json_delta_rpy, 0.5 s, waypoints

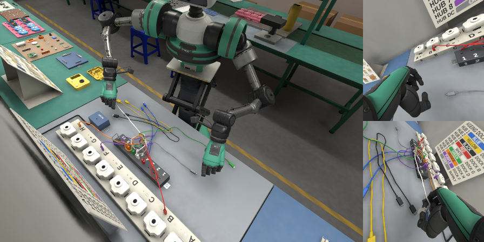R 440 -251 61, 10 -9 -99, 82 57 3, 2, tips 18 34 107, 19 57 109, 6 45 63, -10 43 56, -22 41 51. L 569 316 97, 0 0 -100, -99 -15 0, 9, tips 18 -30 106, 18 -64 108, 6 -43 74, -10 -40 66, -22 -39 60. Base. Camera 971 359 796, -62 -25 -74, -44 90 6

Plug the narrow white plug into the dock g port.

{"right": {"position": {"x": 23.9, "y": -67.1, "z": 18.6}, "rotation": {"roll": 0.1, "pitch": -0.1, "yaw": 35.0}, "grip": 0.00, "thumb": {"thumb_x": 3.1, "thumb_y": 22.7, "thumb_z": -14.4}, "index": {"index_x": 4.8, "index_y": -22.0, "index_z": -16.5}, "middle": {"middle_x": 0.0, "middle_y": 0.0, "middle_z": -0.1}, "ring": {"ring_x": -0.1, "ring_y": 0.3, "ring_z": -0.3}, "little": {"little_x": 0.4, "little_y": 0.0, "little_z": 0.0}}, "left": {"position": {"x": 0.0, "y": -0.1, "z": 0.1}, "thumb": {"thumb_x": 0.0, "thumb_y": 0.2, "thumb_z": 0.1}, "index": {"index_x": 0.0, "index_y": -0.1, "index_z": 0.0}, "middle": {"middle_x": 0.0, "middle_y": 0.0, "middle_z": 0.1}, "ring": {"ring_x": 0.0, "ring_y": 0.0, "ring_z": -0.8}, "little": {"little_x": 0.2, "little_y": 0.0, "little_z": 0.1}}}
